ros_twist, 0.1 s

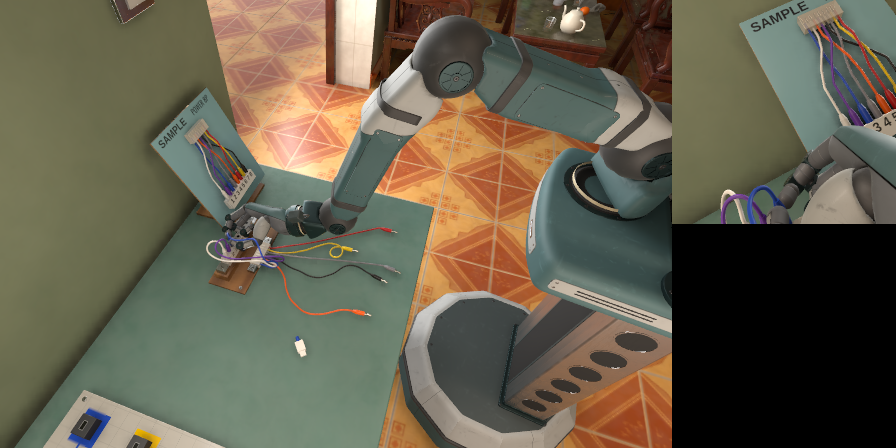R 683 289 60, 45 80 -39, 88 -48 3, 0, tips 20 38 106, 19 56 108, 7 45 64. Base. Camera 291 617 704, 26 -57 -78, -91 -42 1

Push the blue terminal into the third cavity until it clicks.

twist: {linear: {x: -0.003, y: -0.002, z: -0.022}, angular: {x: 0.00, y: 0.00, z: 0.00}}
gripper: {position: 0.000}
thumb: {thumb_x: 0.000, thumb_y: 0.000, thumb_z: 0.000}
index: {index_x: 0.000, index_y: 0.000, index_z: 0.000}
middle: {middle_x: 0.000, middle_y: 0.000, middle_z: -0.011}
cmd_vel: {linear: {x: 0.000, y: 0.000}, angular: {z: 0.00}}
